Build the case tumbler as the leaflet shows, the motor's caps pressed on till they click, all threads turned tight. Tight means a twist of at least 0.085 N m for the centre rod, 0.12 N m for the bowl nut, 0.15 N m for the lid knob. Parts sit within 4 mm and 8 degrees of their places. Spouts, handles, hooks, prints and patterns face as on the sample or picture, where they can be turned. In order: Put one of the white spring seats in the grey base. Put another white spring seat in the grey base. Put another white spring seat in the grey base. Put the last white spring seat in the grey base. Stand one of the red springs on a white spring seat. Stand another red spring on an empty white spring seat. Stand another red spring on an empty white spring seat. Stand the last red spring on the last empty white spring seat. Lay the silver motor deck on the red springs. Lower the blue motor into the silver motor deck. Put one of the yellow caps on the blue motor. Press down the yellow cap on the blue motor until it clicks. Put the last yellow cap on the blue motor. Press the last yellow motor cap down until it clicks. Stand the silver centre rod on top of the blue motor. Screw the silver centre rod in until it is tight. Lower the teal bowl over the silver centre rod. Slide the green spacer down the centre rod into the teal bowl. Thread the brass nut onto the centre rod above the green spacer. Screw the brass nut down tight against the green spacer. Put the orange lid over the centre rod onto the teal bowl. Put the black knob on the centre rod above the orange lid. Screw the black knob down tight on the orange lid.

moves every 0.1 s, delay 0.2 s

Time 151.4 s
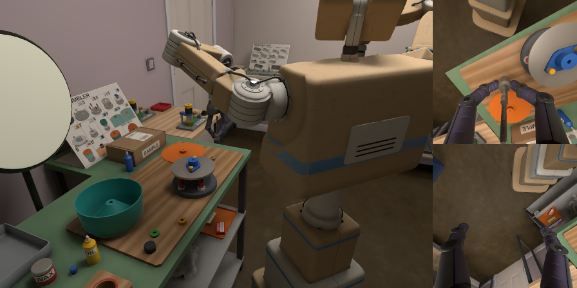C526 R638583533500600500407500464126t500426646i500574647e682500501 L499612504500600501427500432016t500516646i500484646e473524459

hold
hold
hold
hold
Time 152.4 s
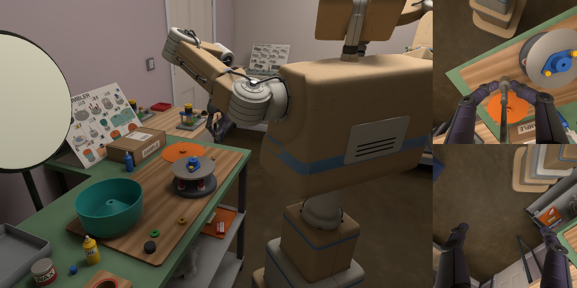C526 R638583534500600500407500463126t500426646i500574647e682500501 L499612503500600500428500431016t500516646i500484646e474524459

B503497513
B507494527
B511490541
B514487553
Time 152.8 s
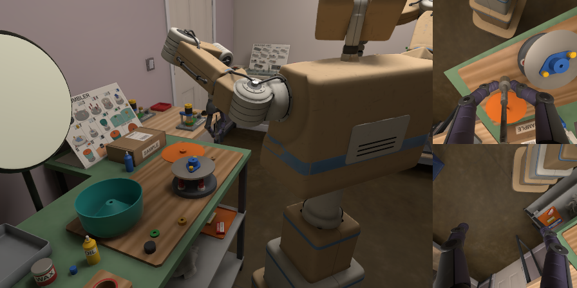C526 R635583537500600500408500460126t500426646i500574647e679500507 L497612501500600500431500428016t500516646i500484646e473524457

B516486562
B518485569
B519484572
B520483573
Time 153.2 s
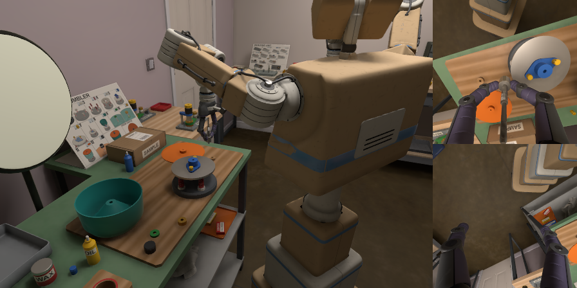C526 R617583553500600500417500444126t500426646i500574647e666500531 L488612493500600500445500417016t500516646i500484646e472524444

B519484569
B517485564
B514487555
B511490544
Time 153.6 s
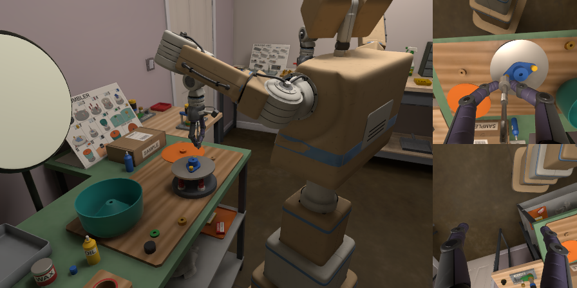C526 R593583568500600500431500428126t500426646i500574647e646500556 L479612482500600500464500407016t500516646i500484646e475524430

B508493531
B505496518
hold
hold
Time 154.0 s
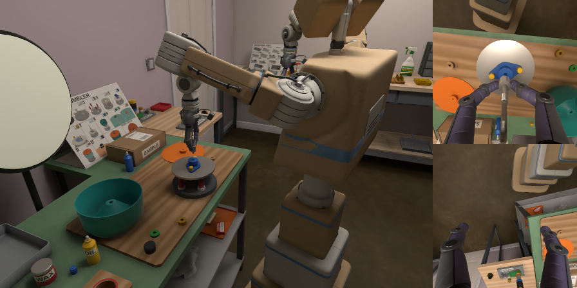C526 R580583572500600500439500421126t500426646i500574647e635499566 L476612475500600500473500404016t500516646i500484646e476524424

hold
hold
hold
L500502499
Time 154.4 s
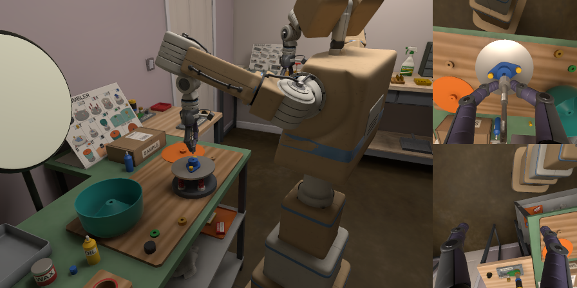C526 R580583572500600500439500421126t500426646i500574647e634500566 L476612475500600500473500404016t500516646i500484646e477524424

L500505499
L500505499
L500504499
L500502499
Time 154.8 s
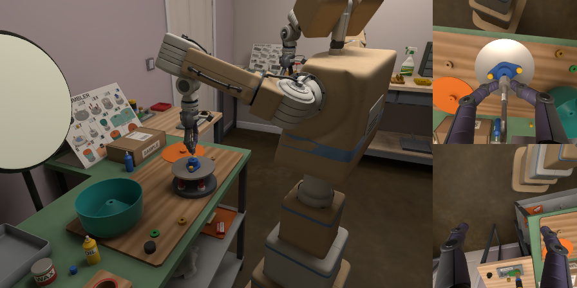C526 R580583572500600500439500421126t500426646i500574647e634500566 L476614475500600500473500404016t500516646i500484646e476525425

hold
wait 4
L500498498
hold
hold
